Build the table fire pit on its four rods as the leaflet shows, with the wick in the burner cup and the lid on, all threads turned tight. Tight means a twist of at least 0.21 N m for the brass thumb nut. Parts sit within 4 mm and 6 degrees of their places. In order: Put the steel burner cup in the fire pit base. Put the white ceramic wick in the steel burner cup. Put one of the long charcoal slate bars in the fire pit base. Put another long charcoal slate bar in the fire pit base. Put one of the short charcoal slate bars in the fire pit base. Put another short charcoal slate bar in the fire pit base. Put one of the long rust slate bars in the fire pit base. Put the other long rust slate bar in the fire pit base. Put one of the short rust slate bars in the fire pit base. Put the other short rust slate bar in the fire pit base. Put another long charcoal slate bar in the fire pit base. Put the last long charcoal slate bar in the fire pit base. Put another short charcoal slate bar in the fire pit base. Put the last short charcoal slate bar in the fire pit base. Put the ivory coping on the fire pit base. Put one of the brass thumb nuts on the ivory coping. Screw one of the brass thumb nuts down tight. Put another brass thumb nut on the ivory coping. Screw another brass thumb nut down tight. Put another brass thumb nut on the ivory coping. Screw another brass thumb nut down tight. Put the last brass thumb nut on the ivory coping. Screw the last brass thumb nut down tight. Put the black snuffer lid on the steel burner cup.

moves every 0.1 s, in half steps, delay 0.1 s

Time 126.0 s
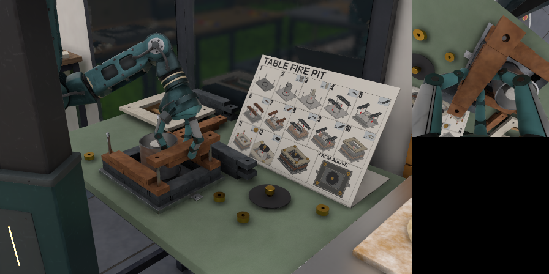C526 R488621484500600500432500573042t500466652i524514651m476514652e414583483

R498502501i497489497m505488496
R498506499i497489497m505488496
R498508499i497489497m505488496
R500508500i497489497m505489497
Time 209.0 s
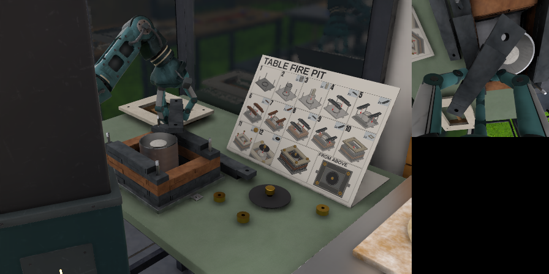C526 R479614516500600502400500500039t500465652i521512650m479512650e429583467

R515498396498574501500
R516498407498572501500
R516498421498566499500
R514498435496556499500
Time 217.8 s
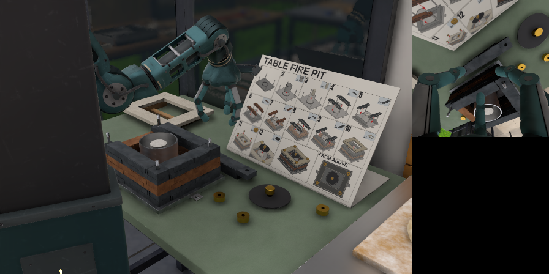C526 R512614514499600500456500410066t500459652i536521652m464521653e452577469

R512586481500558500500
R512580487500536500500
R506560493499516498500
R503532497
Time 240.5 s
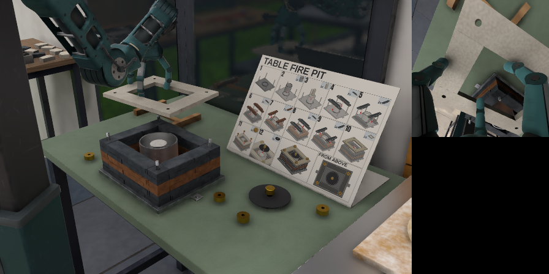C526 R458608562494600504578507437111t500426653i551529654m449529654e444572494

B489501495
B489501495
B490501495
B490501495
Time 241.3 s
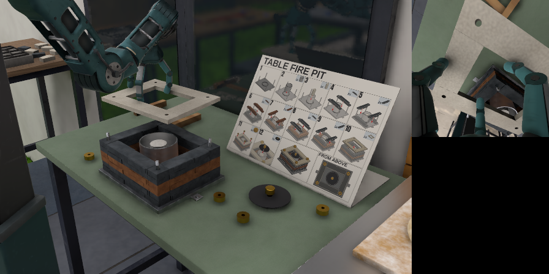C526 R459608553494600504576507435111t500426653i551529654m449529654e443572485

B492501496
B493501496
B494501496
Rt500503501 B494501496
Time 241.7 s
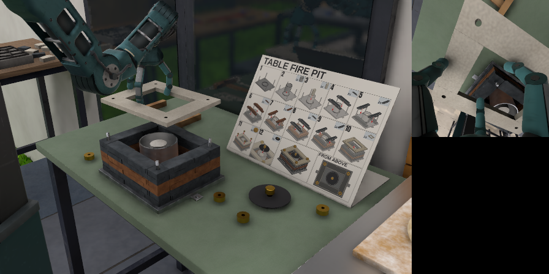C526 R459608549494600504575507434111t500426652i551529654m449529654e442572481

B494501497
B495501497
B496501498
B496501497
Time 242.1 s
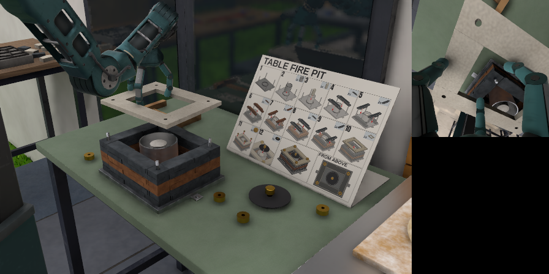C526 R460608546494600504574507434111t500426652i551529654m449529654e442572479

Rt500503501
B498501498
B498501499
hold
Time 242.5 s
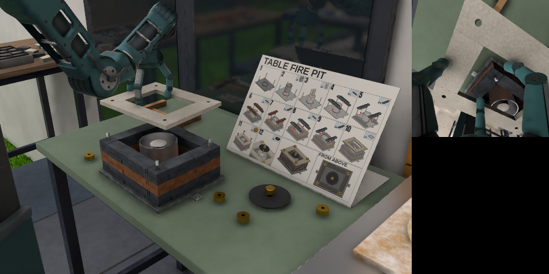C526 R460608545495600504574507433111t500426652i551529654m449529654e442572478

B499501499
B492501495
B477501487
B461501483
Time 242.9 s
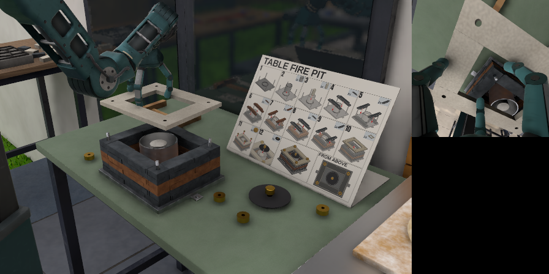C526 R461608544495600504573507432111t500426653i551529654m449529654e442572476

B451501485
B449500484
B455500486
B468499492
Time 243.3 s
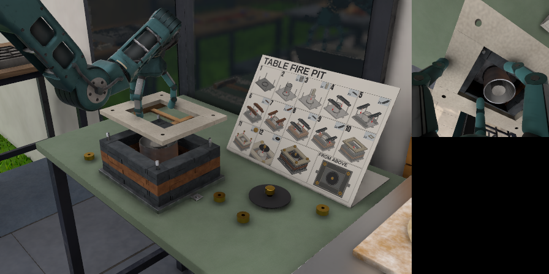C526 R463608521495600505568507427111t500426653i551529654m449529654e439572457

B486499500
hold
Rt500502501
hold
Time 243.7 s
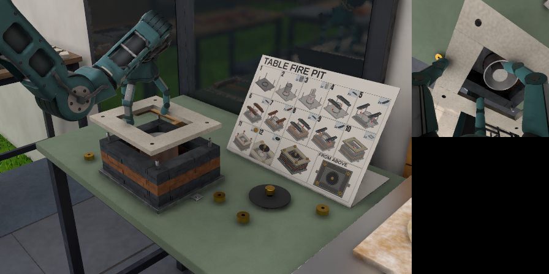C526 R460607513495600505567507426111t500426653i551529654m449529654e436572448

hold
hold
hold
hold
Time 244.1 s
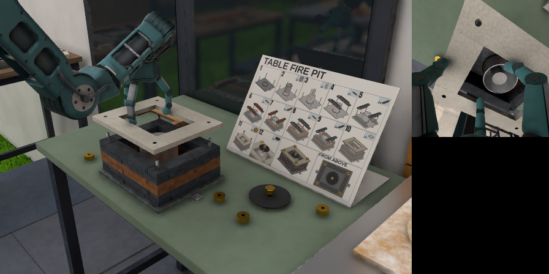C526 R461608514495600505567507426111t500426653i551529654m449529654e436572449

hold
hold
hold
R500508491502500499500 B500500500
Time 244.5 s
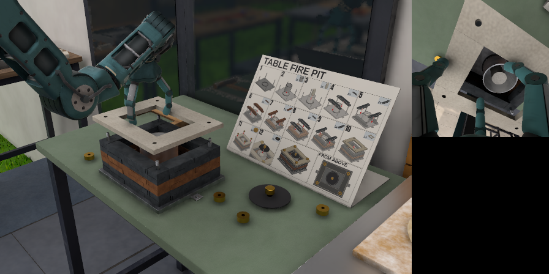C526 R461608514495600505567507426111t500426653i551529654m449529654e436572449

R500520488t500502500
R500526491499498498500
R501518497
R501510497
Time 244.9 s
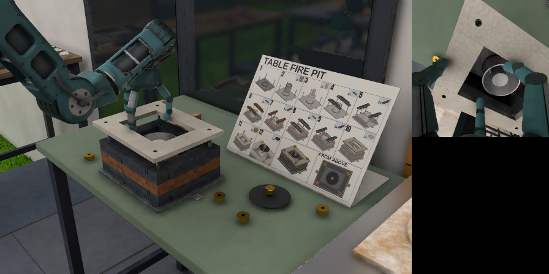C526 R461612513494600507567509426111t500426653i551529654m449529654e436573447

hold
hold
hold
R499492498498500496500
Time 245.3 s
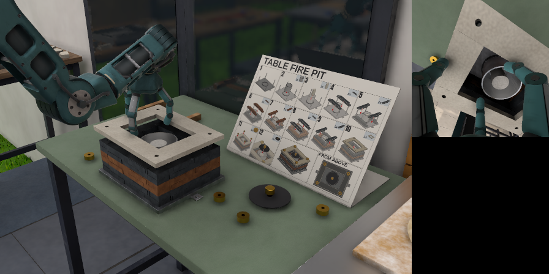C526 R462615513494600506567509427111t500426653i551529654m449529654e435573446

hold
hold
hold
hold
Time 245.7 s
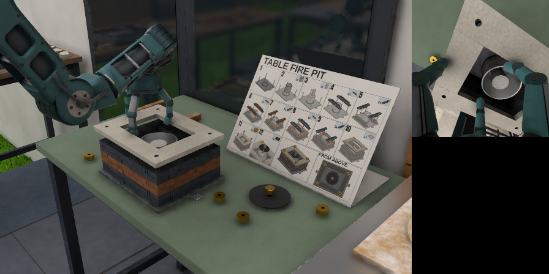C526 R462615513494600507567509427111t500426653i551529654m449529654e435573446

R499492498
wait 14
R500490500495500496500
R500490500494500494500
R500488500
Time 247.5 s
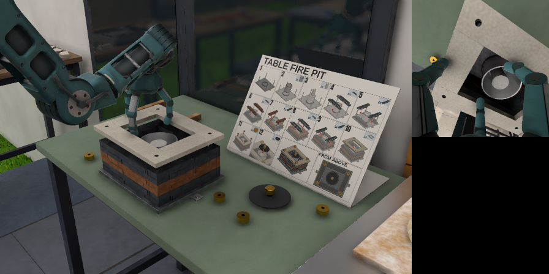C526 R462614513495600506567508427111t500426653i551529654m449529654e435573446

hold
R500496500
R499504498
R499510498
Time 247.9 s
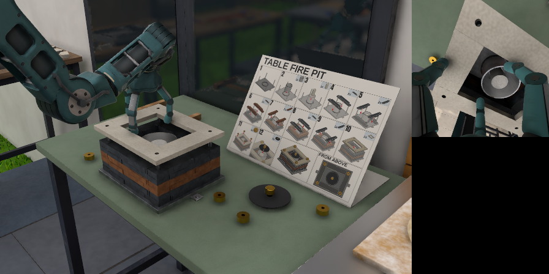C526 R462614513496600505567507426111t500426653i551529654m449529654e435573447

R499510498
R499504498
hold
hold
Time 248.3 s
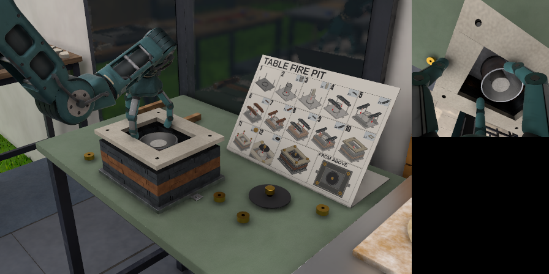C526 R462617513496600505567507427111t500426653i551529654m449529654e435573446

hold
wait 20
R499496498
R500502496
R500506496
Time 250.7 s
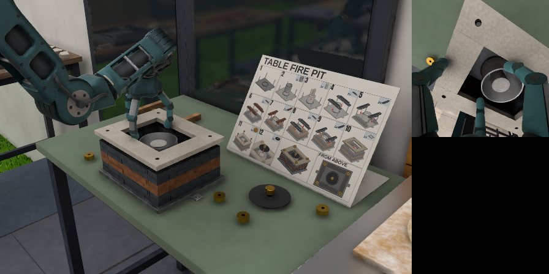C526 R462618513496600506567507427111t500426653i551529654m449529654e435573446

R498504496
R499500498
hold
hold
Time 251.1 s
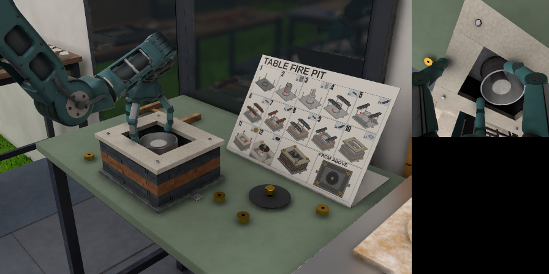C526 R462620513496600505567507427111t500426653i551529654m449529654e435574446

hold
R499498498
R499504498
R498506496
R499502498499500498500t500510500i521512494m479512494
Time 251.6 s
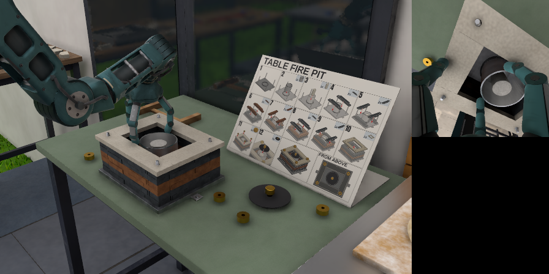C526 R462621513496600505567507426111t500426653i551529654m449529654e435574446

Rt500512500i506504498m494503498
R497500499502500499500t500512500i502501499m498501499
R496498500503500501500t500509500i501501499m499500499
R496498502504500503500t500513500i486492499m514492499
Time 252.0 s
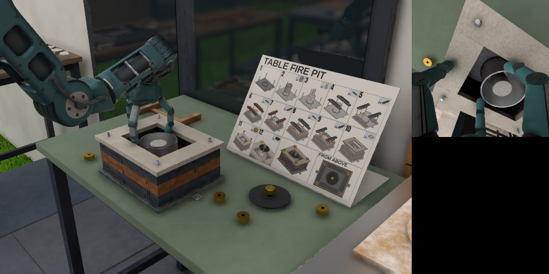C526 R462621513495600507567508427104t500437652i551529653m449529653e435574446

R496498502504500503500t500522499i471483495m529483495
Rt500499500i503502500m497502500
hold
Ri519511501m480512501
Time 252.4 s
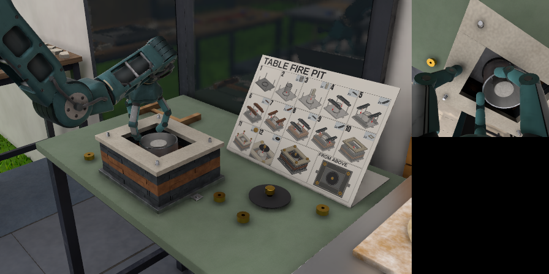C526 R461621513494599509567511427078t500448653i539523652m461522652e435574445

Ri508504500m492505500
Rm498501500
R500498500
R500482500
R496462502m499501500
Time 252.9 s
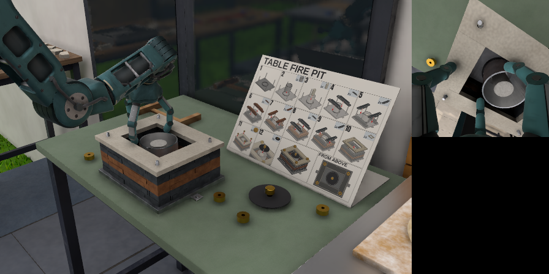C526 R461621513494599509567511427101t500441652i551529653m449529653e435574445

R474452514499510498500
R446458530496520500500t500503500i499499500m501499500
R419478540493528499500t500508500i494496500m507496500
R405496543493532499500t500512500i490494500m510494500
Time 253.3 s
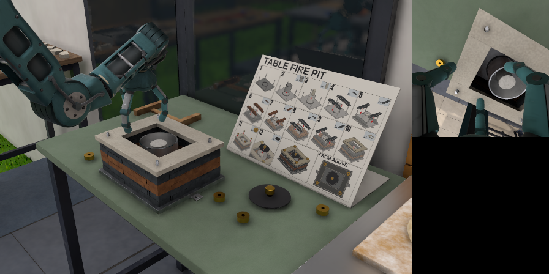C526 R458613515495600508564510424102t500441652i551530653m449530653e432574446

R397512540494534497500i490494500m510494500
R398522535494532497500t500510500i490494500m510494500
R402534529495532498500t500511500i490494500m510494500
R405546522495530498500t500512500i489494500m511494500
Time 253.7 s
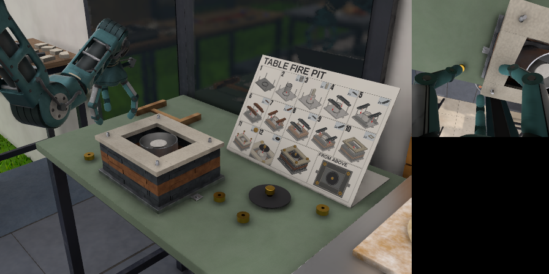C526 R436614524498600503543504410076t500454652i540523653m460523653e422576448

R417564515496526497500t500502499i496498499m503498499
R435578510499520498500t500513497i483490495m517490495
R460578506500514500500t500504500i496498500m504498500
R481564503500506500500t500509498i489494497m511494497
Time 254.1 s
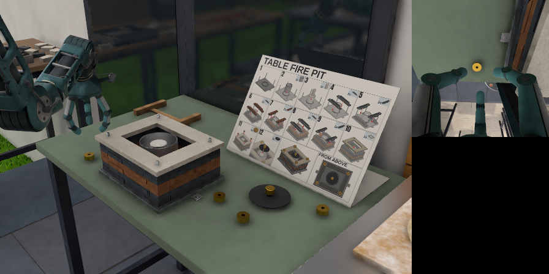C526 R420624527500600500527500404057t500463652i532518652m468518652e413578446

R496538500t500498502i504502502m496502502
Rt500498501
hold
hold
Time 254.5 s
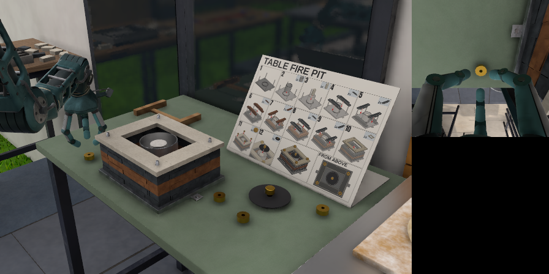C526 R416635528500600500522500403041t500470652i524514651m476514651e412578445

R499522498
R501544497
R501550497
R502542499t500502500i497499500m502499500
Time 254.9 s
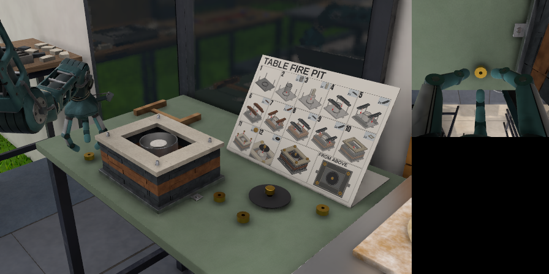C526 R416640528500600500523500403048t500468652i528516653m472516652e412578445

R500534500t500508500i493496500m507496500
R500526500t500511500i489494500m510494500
R500514500t500512500i489494500m510494500
R500504500t500501500i497498499m503499499
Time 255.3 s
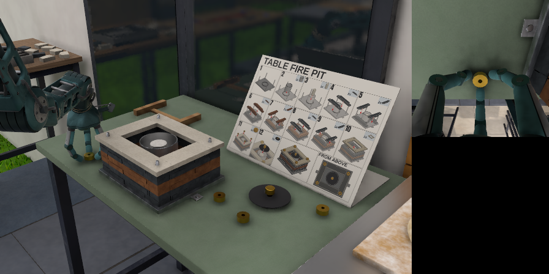C526 R416647528500600500523500403035t500475652i522513653m478513653e412578446

Rt500506497i491495495m508495495
Rt500513493i483490490m517490490
Rt500515493i481489490m518489490
Ri482490490
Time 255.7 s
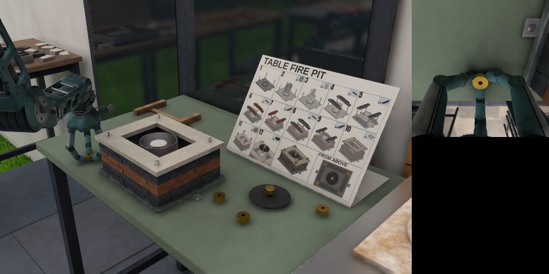C526 R416648527500600500523500403025t500479652i518510651m482510651e412578446

hold
Rt500514493i482489489m518489490
hold
Rt500515493i481489489
R500496500i480488488m520488489
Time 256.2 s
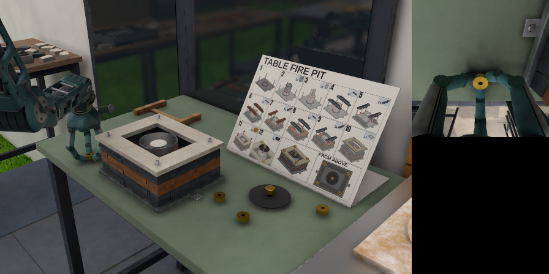C526 R416648527500600500523500403023t500480651i517510651m483510651e412578446

R500480500
R500458500t500516492m520488488
R504432498
R506412494500496500500
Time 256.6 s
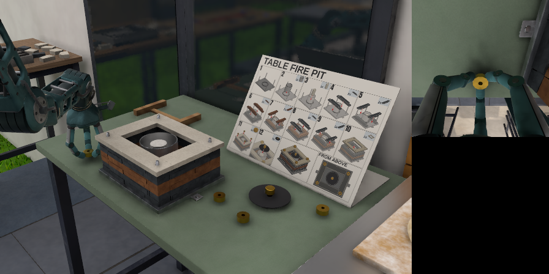C526 R416645528500600500523500403023t500480651i517510651m483510651e412578445

R516400487500490500500
R523400479499482498500
R536410466499472498500
R547420456498462501500
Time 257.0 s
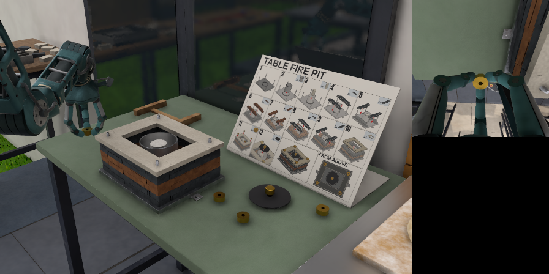C526 R419625525500600501529501404023t500480651i517510651m483510651e413579444

R554438445498456501500
R556454440498452501500
R552474440498454501500
R542486447500458500500
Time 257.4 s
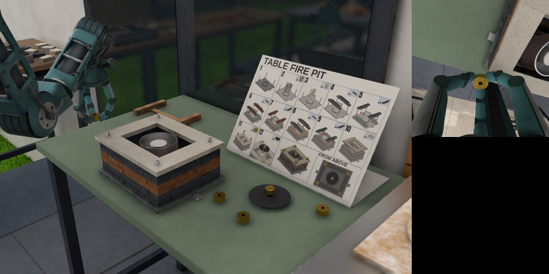C526 R429611514500600501555500417023t500480651i517510651m483510651e418579442

R531494460499468498500
R520498471497476499500
R510500485
R504500495498496501500
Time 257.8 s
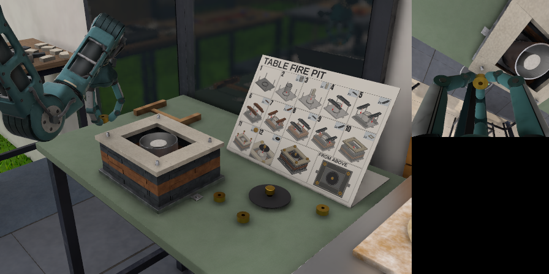C526 R436609505501600501574500433023t500480651i517510651m483510651e422579440

hold
hold
R501508506
R500516513
